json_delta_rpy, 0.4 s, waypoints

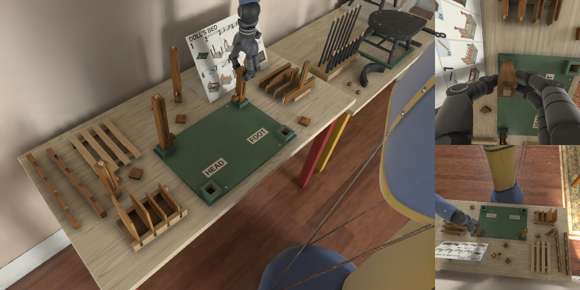R 640 -450 934, 0 0 -100, -93 38 0, 26, tips 0 -26 176, 15 23 177, -15 23 178. Base. Camera 317 528 1694, 26 -59 -77, -91 -42 2

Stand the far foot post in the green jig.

{"arm": {"position": {"x": -0.4, "y": -0.2, "z": -0.3}, "rotation": {"roll": -0.4, "pitch": 0.1, "yaw": 0.4}, "grip": 0.19, "thumb": {"thumb_x": 0.0, "thumb_y": -1.9, "thumb_z": 0.1}, "index": {"index_x": 0.0, "index_y": 1.8, "index_z": 0.1}, "middle": {"middle_x": 0.0, "middle_y": 1.8, "middle_z": 0.1}}, "base": {"forward": 0.0, "left": -0.1, "turn_left": 0.0}}
